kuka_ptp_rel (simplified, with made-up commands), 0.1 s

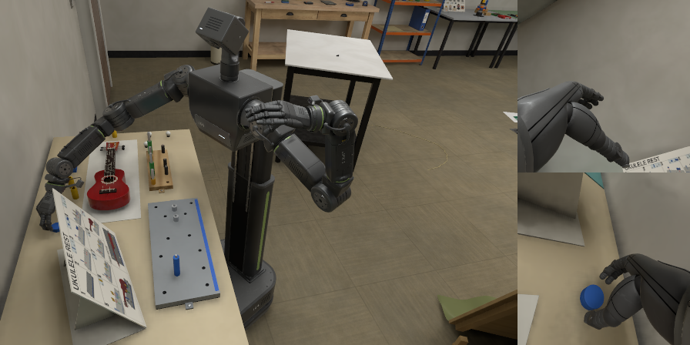R joints 55 35 -70 51 83 -36 -23, 645 -255 854, 0 0 -100, 87 49 0, 55, tips 13 5 104, 20 73 105, 5 73 105, -8 34 56, -18 33 50. L joints -1 63 74 120 115 -74 19, 312 382 1432, 56 -64 -53, -66 4 -75, 81, tips 13 10 103, 18 -89 104, 3 -90 105, -11 -90 102, -24 -88 86. Torso joints 820. Base. Camera 900 891 1844, -62 -52 -58, -69 72 9

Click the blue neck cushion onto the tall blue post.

R: PTP_REL {A1 -0.45, A2 -0.52, A3 0.35, A4 -0.98, A5 0.38, A6 0.35, A7 -1.04}
R: GRIP(54.6)
